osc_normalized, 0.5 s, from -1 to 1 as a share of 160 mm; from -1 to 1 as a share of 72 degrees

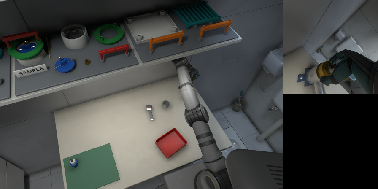R 628 -183 110, 0 0 -100, 1 -100 0, 44, tips 12 8 105, 18 65 106, 4 65 105. Base. Camera -10 374 1053, 54 -21 -81, -34 -94 1

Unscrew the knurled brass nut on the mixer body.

[-0.001, -0.003, 0.000, 0.002, 0.002, 0.128, 0.39, 0.012, 0.205, -0.047, -0.003, -0.117, -0.034, -0.001, -0.053, -0.018, 0.000, 0.000, 0.000]
